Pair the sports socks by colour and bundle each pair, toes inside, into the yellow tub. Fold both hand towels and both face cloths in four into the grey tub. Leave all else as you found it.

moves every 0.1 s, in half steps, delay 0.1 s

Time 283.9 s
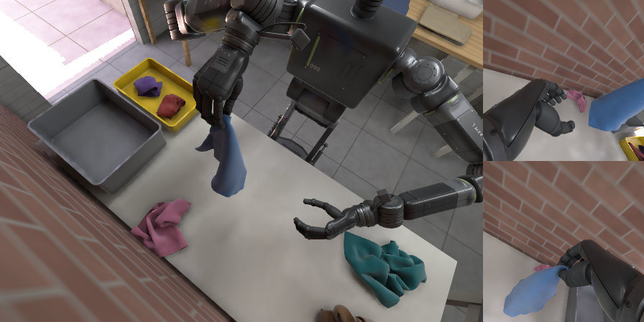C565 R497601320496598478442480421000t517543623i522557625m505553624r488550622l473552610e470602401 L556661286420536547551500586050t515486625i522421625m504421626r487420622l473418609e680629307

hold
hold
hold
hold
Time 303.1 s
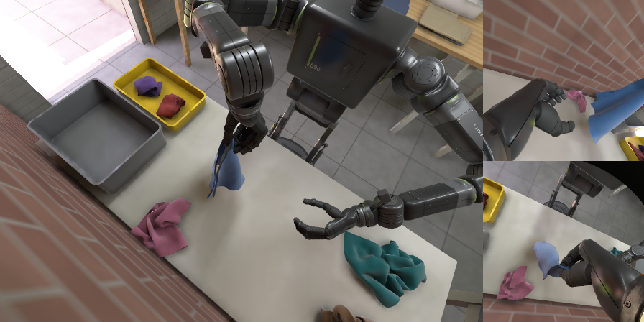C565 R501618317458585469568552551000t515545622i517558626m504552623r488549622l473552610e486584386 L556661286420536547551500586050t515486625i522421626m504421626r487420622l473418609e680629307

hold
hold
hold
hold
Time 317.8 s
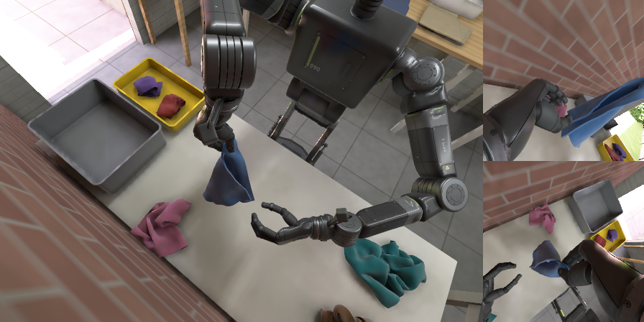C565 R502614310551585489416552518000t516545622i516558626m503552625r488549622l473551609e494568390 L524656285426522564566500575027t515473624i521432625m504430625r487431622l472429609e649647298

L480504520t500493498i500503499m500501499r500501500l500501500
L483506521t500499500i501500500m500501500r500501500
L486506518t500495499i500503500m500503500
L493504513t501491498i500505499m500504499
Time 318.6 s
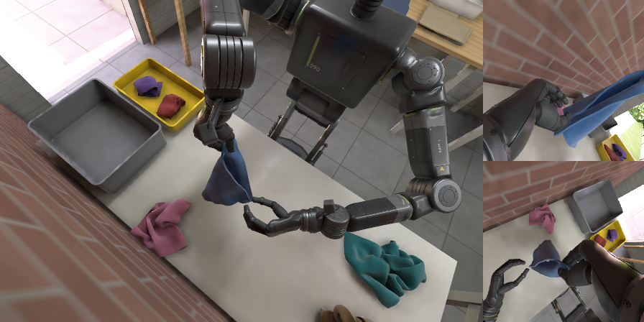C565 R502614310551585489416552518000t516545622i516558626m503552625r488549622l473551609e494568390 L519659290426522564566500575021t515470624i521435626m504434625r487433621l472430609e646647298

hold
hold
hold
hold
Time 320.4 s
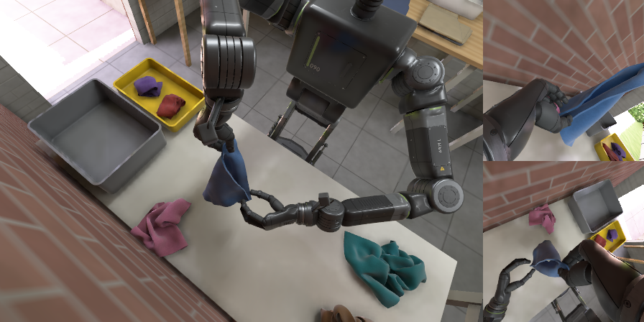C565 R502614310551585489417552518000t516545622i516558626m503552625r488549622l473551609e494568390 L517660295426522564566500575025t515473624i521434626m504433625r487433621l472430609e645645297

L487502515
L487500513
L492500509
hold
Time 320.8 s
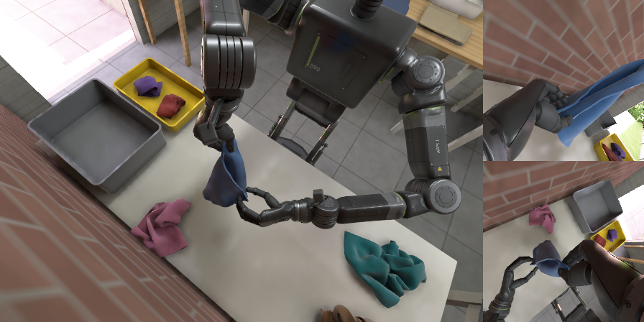C565 R502614310551585489416552518000t516545622i516558626m503552625r488549622l473551610e494568390 L514660297426522564566500575025t515473624i521434626m504433625r487433621l472430609e642645296

hold
hold
hold
hold
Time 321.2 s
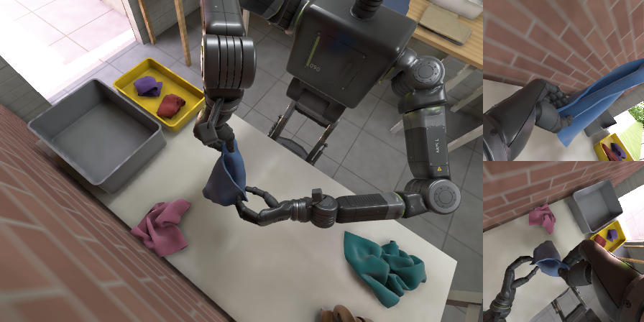C565 R502614310551585489416552518000t516545622i516558626m503552625r488549622l473551610e494568390 L514661297426522564566500575025t515473624i521434626m504433625r487433621l472430609e642645296

hold
hold
hold
hold
hold
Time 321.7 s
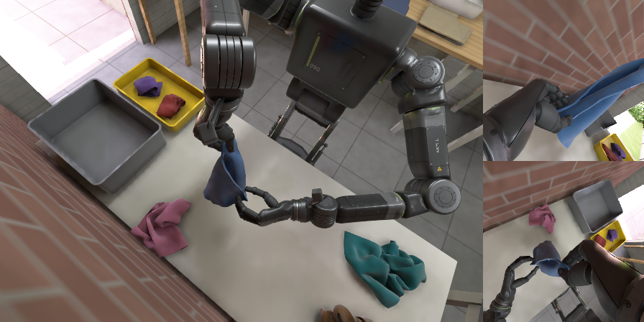C565 R502614310551585489417552518000t516545622i516558626m503552625r488549622l473551609e494568390 L514661297426522564566500575025t515473624i521434626m504433625r487433621l472430609e642645296

hold
hold
hold
hold
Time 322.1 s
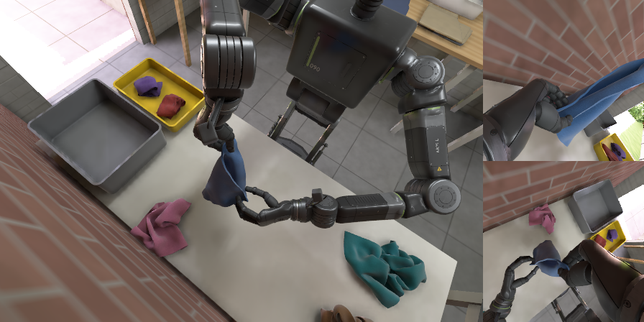C565 R502614310551585489417552518000t516545622i516558626m503552625r488549622l473551609e494568390 L514661297426522564566500575025t515473624i521434626m504433625r487433621l472430609e642645296

hold
Lt500498500i500502500m500502500r500502500l500502500
Lt500493499i500504499m500501500r500506500l500507500
L498498501t501487497i499507498m500503499r500506500
Lt501484496i499509498m500504499r500505500l500505500
Lt501491497i500505499r500503500
Lt500499500i500501500r500503500l500502500
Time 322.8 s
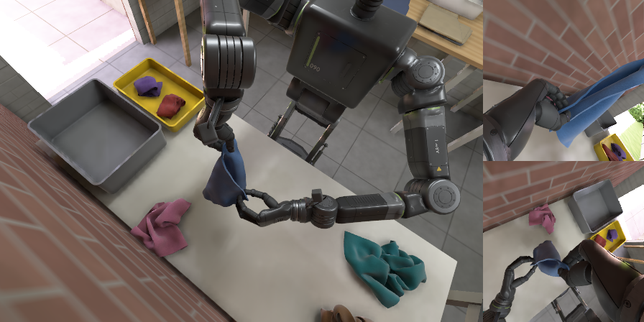C565 R502614310551585489417552518000t516545622i516558626m503552625r488549622l473551610e494568390 L514661297426522564566500575008t516461622i520441624m504437624r487439622l472437609e642645296

Lt500500501i500501500m500501500r500503500l500503500
L500496503t500501501
Lt501494498i500504499m500503500l500502500
L498498501t501491497i500506499m500504500r500502500l500502500
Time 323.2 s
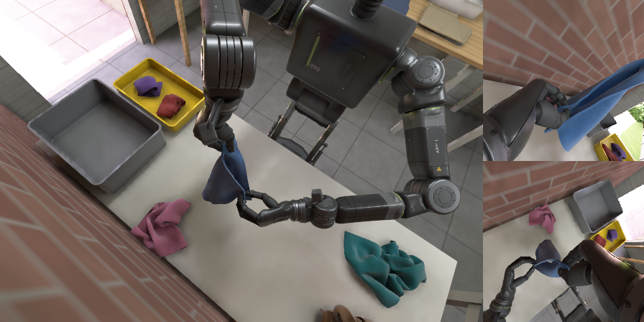C565 R502614310551585489417552518000t516545622i516558626m503552625r488549622l473551610e494568390 L514661297426522564566500575004t516460622i521442624m504439624r487442622l472440609e642645296

Lt501489496i500507498m500504499
Lt501485494i500510497m500504499r500502500l500502500
Lt501487495r500502500l500502500
L500496503t502481491i499513495m500505498
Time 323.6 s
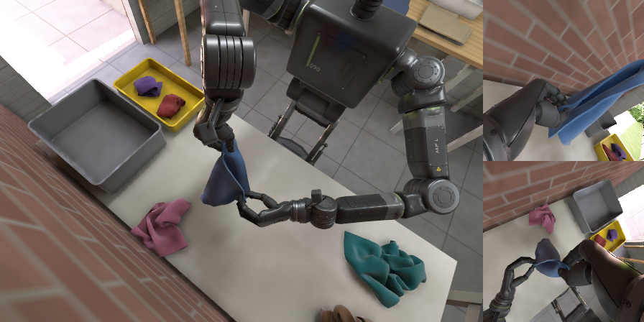C565 R502614310551585489417552518000t516545622i516558626m503552625r488549622l473551610e494568390 L513661297426522564566500575000t516457622i521443624m504443624r487444622l472442609e642645296

Lr500502500l500502500
Lt503477488i498516494m501506498
L500498503t504476487i499517493m501506498
Lt504475487i499518493m501506498r500501500l500501500
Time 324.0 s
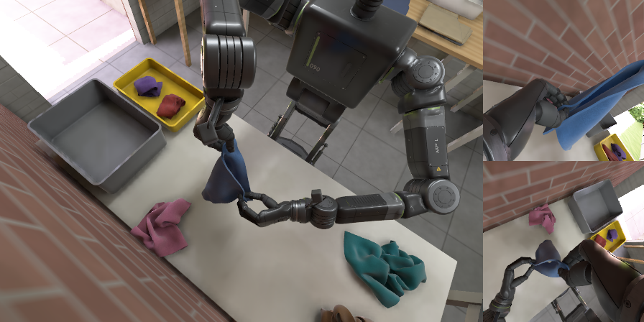C565 R502614310551585489417552518000t516545622i516558626m503552625r488549622l473551609e494568390 L513660297426522564566500575000t515456621i521443625m504444623r487446622l472444609e642645296

Lm500507497r500502500l500502500
L500498503t504475487
Li498518492
Lr500501500l500501500
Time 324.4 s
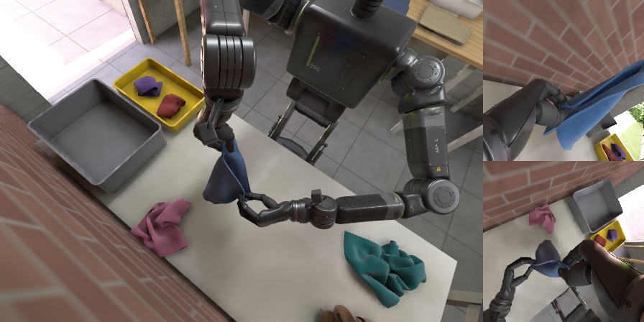C565 R502614310551585489417552518000t516545622i516558626m503552625r488549622l473551610e494568390 L513660296426522564566500575000t515455621i522444625m504445624r487448622l472446609e641645296

L500498503m501508497
Lt503476487r500501500
Li493516493l500501500
Lr500501500
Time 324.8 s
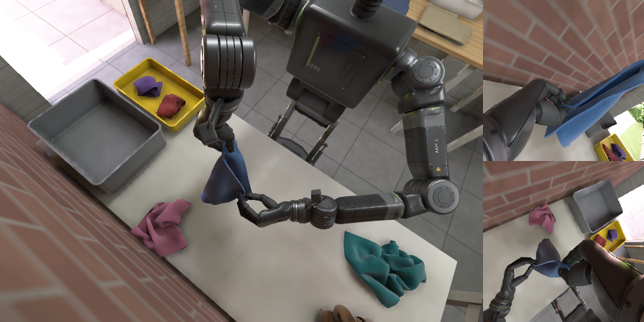C565 R502614310551585489417552518000t516545622i516558626m503552625r488549622l473551610e494568390 L513660296426522564566500575000t517454621i527446625m504446624r487449622l473447609e641645296

Lt503475487i494517493
Li498519492
Lm500508497
Lt506476486r500501500l500501500
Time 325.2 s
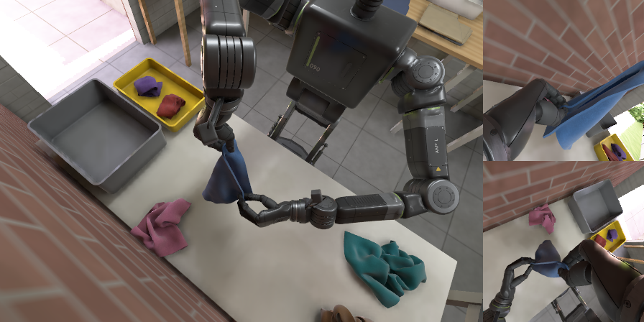C565 R502614310551585489417552518000t516545622i516558626m503552625r488549622l473551610e494568390 L513660296426522564566500575000t513453621i517444625m503446624r487450622l473448609e641645296

Li502520491
Lt506475486
hold
L503496500
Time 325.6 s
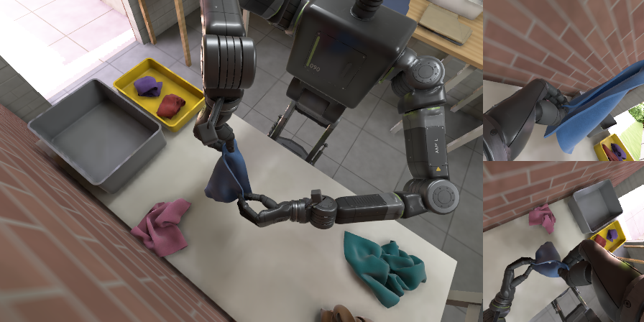C565 R502614310551585489417552518000t516545622i516558626m503552625r488549622l473551610e494568390 L513660296426522564566500575000t516453622i523445626m503446625r487451622l473449609e641645296

L509490495m502508496l500501500
L515484490
L519482488m501508496
L519482488
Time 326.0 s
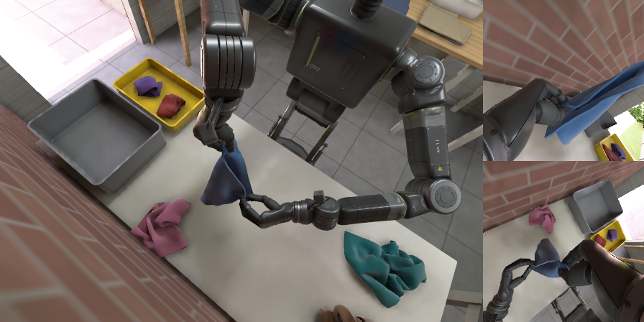C565 R502614310551585489417552518000t516545622i516558626m503552625r488549622l473551610e494568390 L515659295426522564566500575000t517453622i524445625m505447625r487451622l473450610e643645296

L520482490
L519482488
L519482488
L515484490
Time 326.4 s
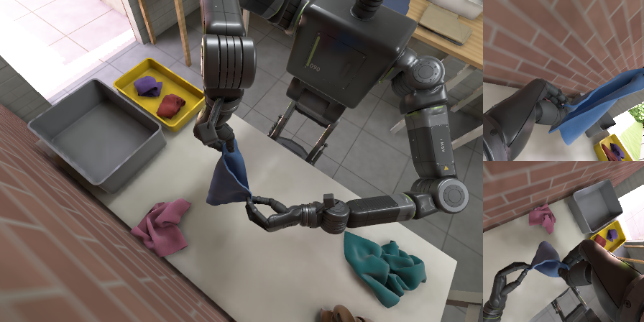C565 R502614310551585489417552518000t516545622i516558626m503552625r488549622l473551610e494568390 L519656292426522564566500576000t517453622i524445625m504447625r487451622l473450609e647643296

L509490495
hold
hold
hold
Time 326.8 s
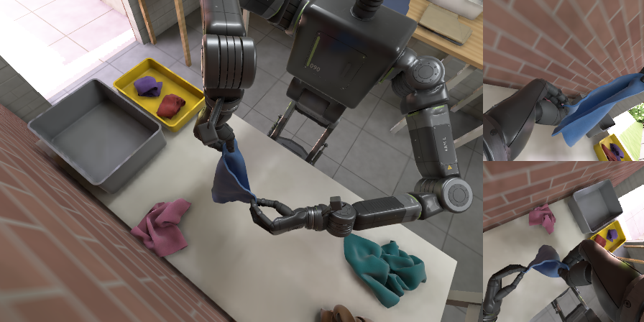C565 R502614310551585489416552518000t516545622i516558626m503552625r488549622l473551610e494568390 L521654290426522564566500575000t517453622i524445625m504447625r487451622l473450609e649643296

hold
hold
hold
hold
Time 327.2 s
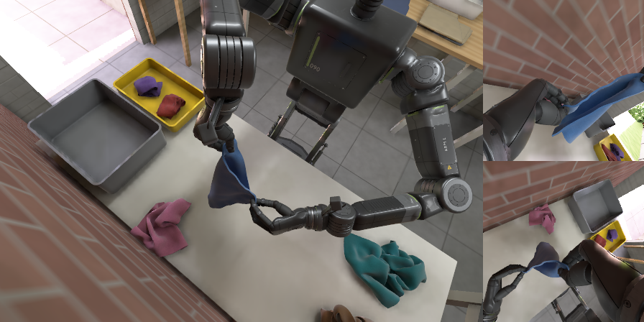C565 R502614310551585489417552518000t516545622i516558626m503552625r488549622l473551610e494568390 L521654290426522564566500575000t517453622i524445625m504447625r487451622l473450609e648643296

hold
hold
hold
hold
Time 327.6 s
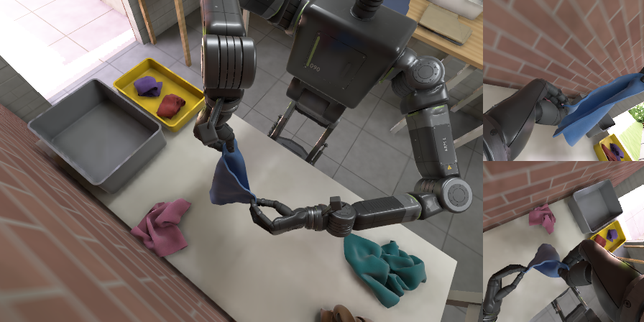C565 R502614310551585489416552518000t516545622i516558626m503552625r488549622l473551610e494568390 L521654290426522564566500575000t517453622i524445625m504447625r487451622l473450609e648643296

hold
hold
hold
hold
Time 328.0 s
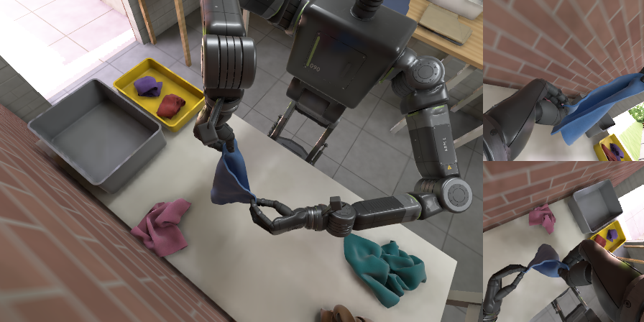C565 R502614310551585489416552518000t516545622i516558626m503552625r488549622l473551610e494568390 L521654291426522564566500575000t517453622i524445625m504447625r487451622l473450609e648643296

hold
hold
hold
hold
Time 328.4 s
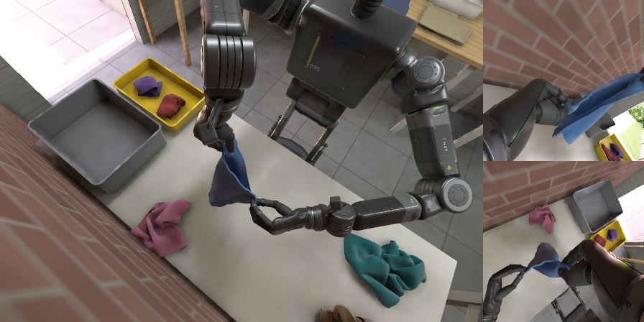C565 R502614310551585489416552518000t516545622i516558626m503552625r488549622l473551610e494568390 L521654291426522564566500575000t517453622i524445625m504447625r487451622l473450609e648643296

hold
hold
hold
hold
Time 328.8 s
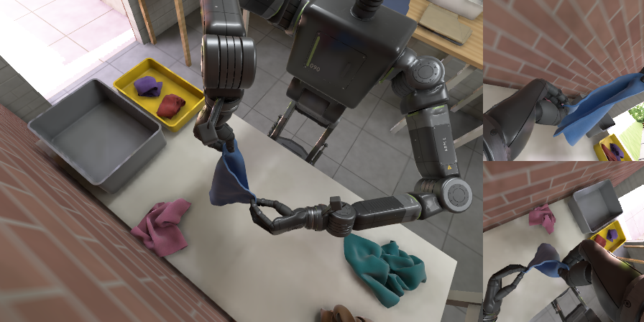C565 R502614310551585489416552518000t516545622i516558626m503552625r488549622l473551610e494568390 L521654291426522564566500575000t517453622i524445625m504447625r487451622l473450609e648643296

hold
hold
hold
hold
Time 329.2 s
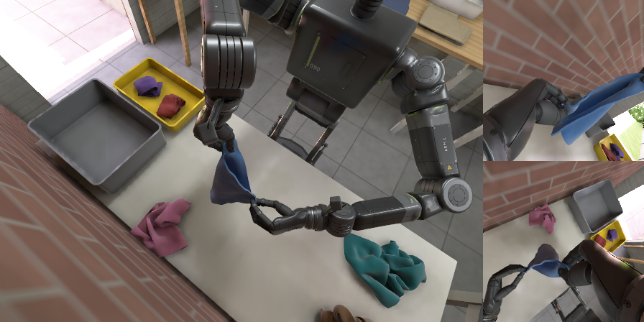C565 R502614310551585489416552518000t516545622i516558626m503552625r488549622l473551610e494568390 L521654291426522564566500575000t517453622i524445625m504447625r487451622l473450609e648643296

hold
hold
hold
hold
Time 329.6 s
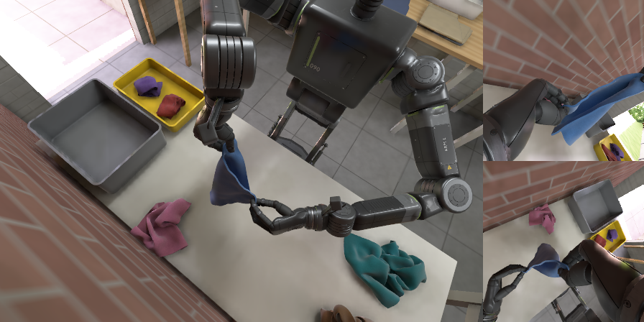C565 R502614310551585489416552518000t516545622i516558626m503552625r488549622l473551609e494568390 L521654290426522564566500575000t517453622i524445625m504447625r487451622l473450609e648643296

hold
hold
hold
hold
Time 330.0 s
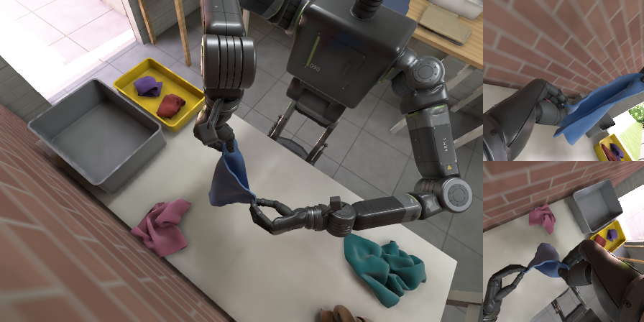C565 R502614310551585489416552518000t516545622i516558626m503552625r488549622l473551610e494568390 L521654291426522564566500575000t517453622i524445625m504447625r487451622l473450609e648643296

hold
hold
hold
R499504511500492503500e501494504 L507494505496500495500
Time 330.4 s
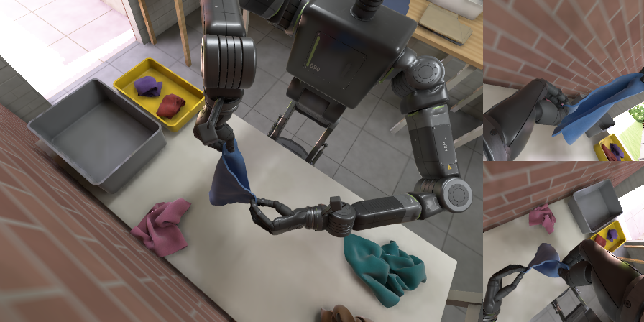C565 R502614310551585489416552518000t516545622i516558626m503552625r488549622l473551610e494568390 L521654291426522564566500575000t517453622i524445625m504447625r487451622l473450609e648643296

R498512517501484507500 L515490506490500490500
R497516522500480510500 L521488507486500488500
R497516522499480511500 L522488506486498488500
R497516522497480510500 L521490507489498489500
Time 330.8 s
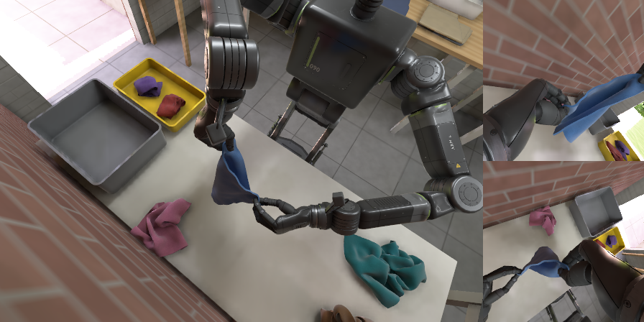C565 R501616313548588494413548510000t516545622i516558626m503552625r488549622l473551609e493567393 L524653291428529563566501575000t517453622i524445625m504447625r487451622l473450609e651636294

R499516521497480510500 L521488507489498489500e513428490
R499514521497480510500i504478491 L520490510487500487500
R499514521497480510500 L520488510486500488500
R500514523496480511500 L519490511486500488500
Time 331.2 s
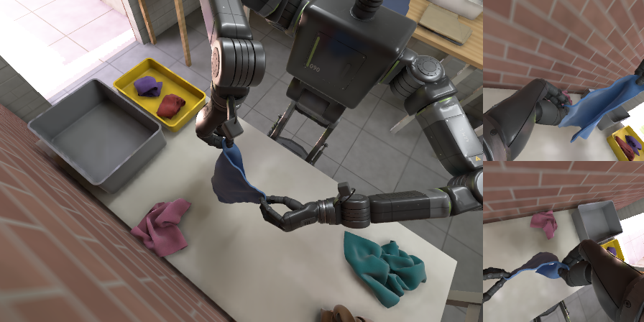C565 R501620316542591499409542497000t516546622i516558626m503552625r488549622l473551609e490566397 L528652292430540559565502576000t517453622i524445626m504447625r487451622l473450609e654621293

R502516522496482511500e491498512 L519488511486500488500e498414501
R503516523495482509500e489492524 L520488515487500487500e505444503
R503516523495480509500 L520488515487498487500
R503512523493480511500 L515490513487496487500
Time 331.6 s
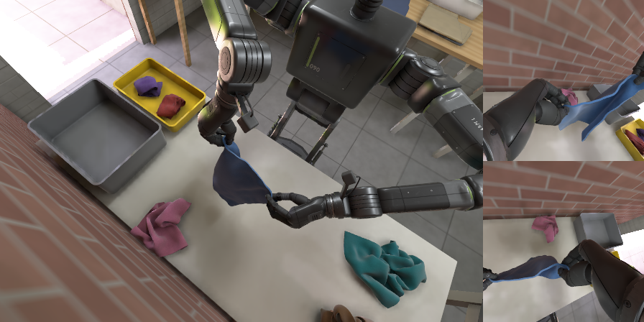C565 R501624321535593501408535483000t516546622i516558626m503552625r488549622l473551609e487565402 L533651294434551554565503576000t517453622i524445626m504447625r487451622l473450609e655606293

R504514522493482511500 L515490513487496487500
R504514522492482509500 L514488515487498487500
R504514522492482509500 L514488517485498487500
R503514523492482509500 L512488519485498487500
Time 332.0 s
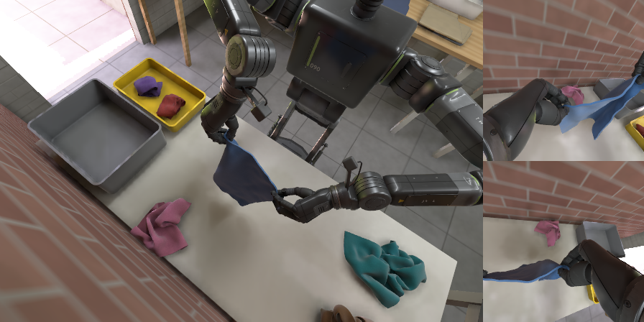C565 R501627325529596501409527468000t516546622i516558626m503552625r488549622l473551609e485564407 L536649296438562548563504577000t517453622i524445626m504447625r487451622l473450609e659607294

R506514523491482507500 L513488520487498487500
R507514522491482507500 L513488520487498487500
R507512522491482507500 L513488520487498487500
R507512525491482507500 L513488520487498487500
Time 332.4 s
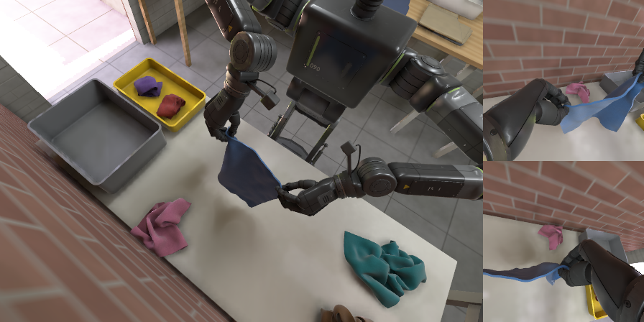C565 R502631329523597498413519455000t516546622i516558626m503552625r488549622l473551609e481565413 L539648299443572540562505578000t517453622i524445626m504447625r487451622l473450609e660605295

R507514525489482506500 L512488521486498485500
R509514524487482505500e487504535 L513488523486498485500
R509512524487482505500 L514486522486498488500
R507512525487482505500 L516486523486498488500
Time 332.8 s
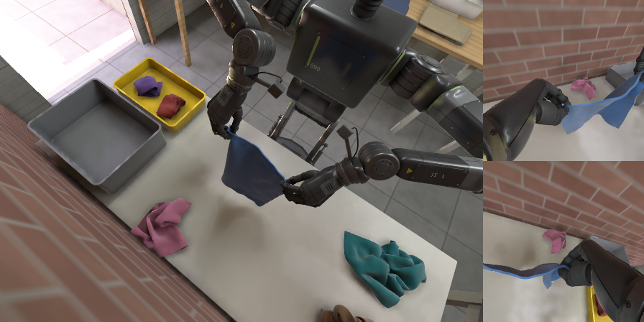C565 R503634333519598493419511443000t516546622i516558626m503552625r488549622l473551609e478566420 L542646302450581532561507579000t517453622i524445626m504447625r487451622l473450609e659602295

R509512524487482505500 L516486523486498485500
R510514525487482505500 L516488523486498485500e482468504
R510514525487482503500 L513488523486496485500e481466502
R510514525487480503500 L514488525486496485500
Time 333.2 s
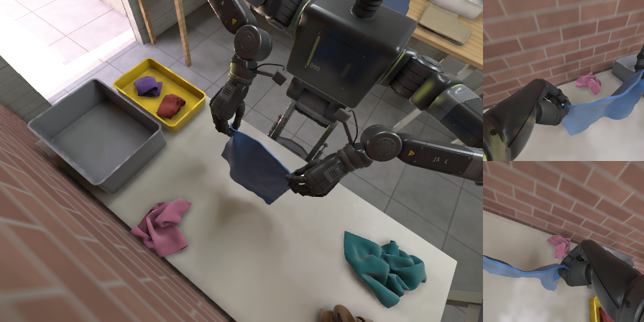C565 R505637337516598485427502432000t516546622i516559626m503552625r488549622l473551609e475569427 L545644306458588523561509579000t517453622i524445626m504447625r487451622l473450609e657597295

R510512525485480504500 L514488525488496484500i495520491
R511512524484482502500 L514486525486496485500
R512510521486482501500 L514488525486498485500
R507506515 L510492515r500501500
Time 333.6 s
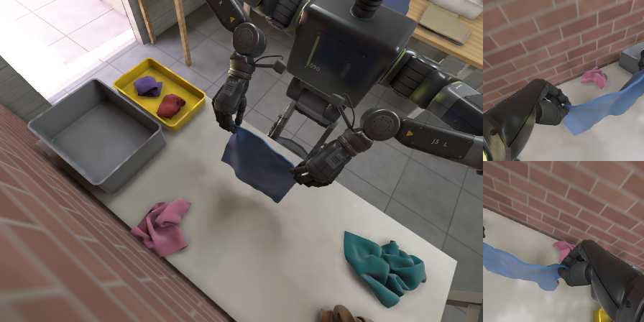C565 R507640342517596478437493423000t516546622i516559626m503552625r488549622l473551609e470575435 L549642311467593513559510580000t517453622i524445626m504447625r487451622l473450609e653591295

R503502508497496500500
R503500500
L502498499
hold
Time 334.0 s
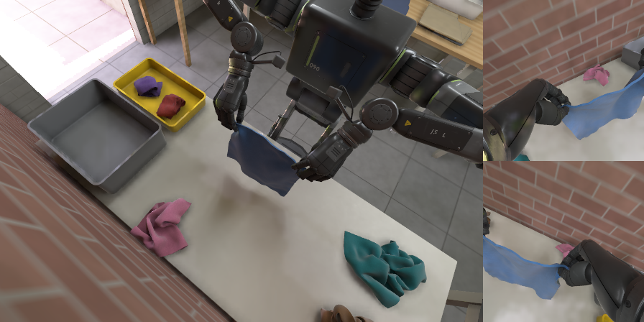C565 R508641344518595475441490420000t516546622i516559626m503552625r488549622l473551609e469578438 L550641313470595510559510580000t517453622i524445626m504447625r487452622l473450609e651589296

hold
hold
R500498500
L502498499
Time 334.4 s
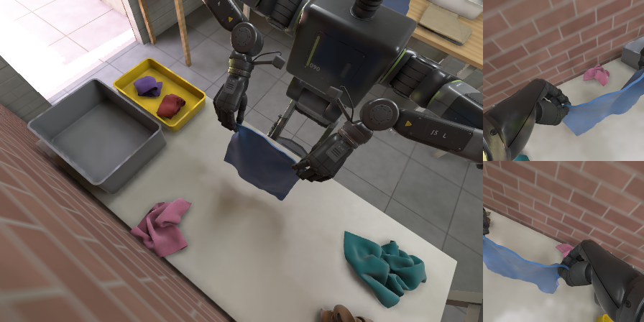C565 R508641344518595475441490420000t516546622i516559626m503552625r488549622l473551609e469578438 L550641312470595510559510580000t517453622i524445626m504447625r487452622l473450609e651589296

hold
hold
hold
hold
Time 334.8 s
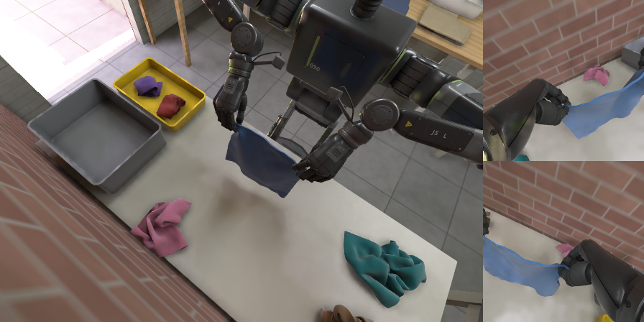C565 R507641343518595475441490420000t516546622i516559626m503552625r488549622l473551609e469578438 L550641312470595510559510580000t517453622i524445626m504447625r487452622l473450609e651589296

hold
hold
hold
hold
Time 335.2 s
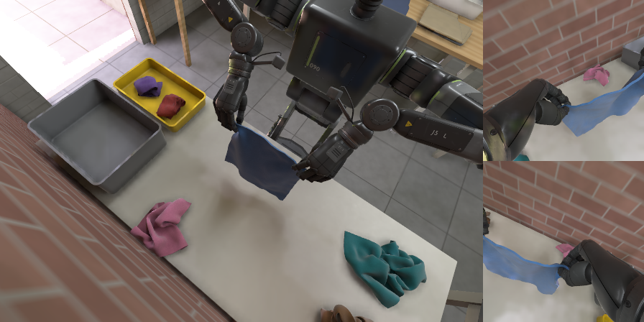C565 R507641343518595475441490420000t516546622i516559626m503552625r488549622l473551609e469578438 L550641312470595510559510580000t517453622i524445626m504447625r487452622l473450609e651589296

hold
hold
hold
hold
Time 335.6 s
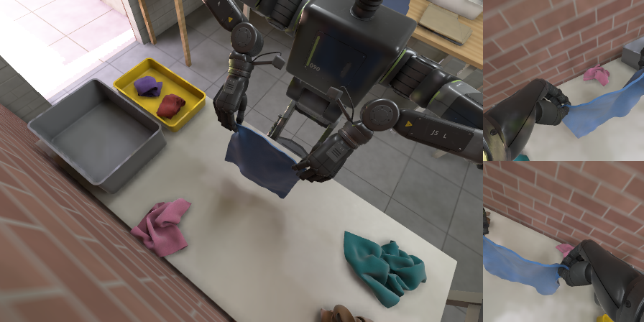C565 R507641343518595475441490420000t516546622i516559626m503552625r488549622l473551609e469578438 L550641312470595510559510580000t517453622i524445626m504447625r487452622l473450609e651589296

hold
hold
hold
hold
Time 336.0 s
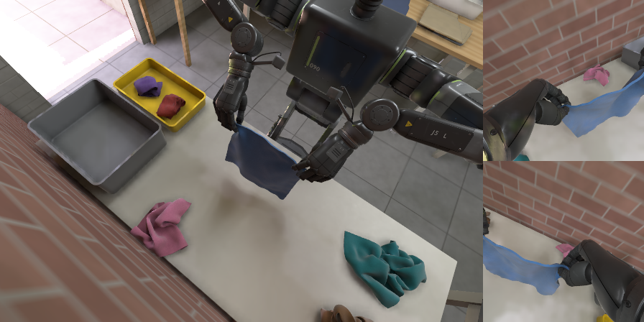C565 R507641343518595475441490420000t516546622i516559626m503552625r488549622l473551609e469578438 L550641312470595510559510580000t517453622i524445626m504447625r487452622l473450609e651589296

hold
hold
hold
hold
